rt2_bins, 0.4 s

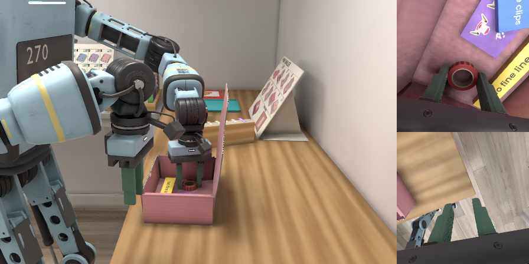R 421 -330 161, -1 0 -100, 1 -100 0, 30. L 453 26 17, -1 1 -100, -91 -42 0, 44. Base. Camera 652 -952 494, -17 94 -31, 98 18 1

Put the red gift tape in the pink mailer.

0 128 128 128 128 128 128 185 128 128 153 128 128 128 116 128 128 128
